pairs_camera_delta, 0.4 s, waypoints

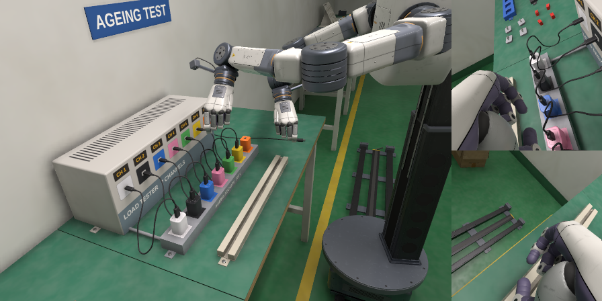R 236 -38 1071, 19 86 47, -5 49 -87, 10, tips 18 29 107, 18 65 108, 6 43 74, -10 40 66, -21 39 59. L -39 -59 920, -5 86 51, 24 -49 84, 10, tips 17 -29 107, 18 -65 108, 6 -44 74, -10 -40 66, -21 -39 60. Base. Camera 608, -7 -87 -49

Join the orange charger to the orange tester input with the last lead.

R: position x=+1 y=-2 z=+2 rotation rx=-0.2 ry=+0.0 rz=+0.1 thumb thumb_x=+0 thumb_y=+0 thumb_z=+0 index index_x=+0 index_y=+0 index_z=+0 middle middle_x=+0 middle_y=+0 middle_z=+0 ring ring_x=+0 ring_y=+0 ring_z=+0 little little_x=+0 little_y=+0 little_z=+0 | L: position x=+1 y=-3 z=+3 rotation rx=-0.2 ry=+0.0 rz=+0.1 grip=+1 thumb thumb_x=+0 thumb_y=+1 thumb_z=+0 index index_x=+0 index_y=+0 index_z=+0 middle middle_x=+0 middle_y=+0 middle_z=+0 ring ring_x=+0 ring_y=+0 ring_z=+0 little little_x=+1 little_y=+0 little_z=-1 | base forward=-22 left=-74 turn_left=-6.8
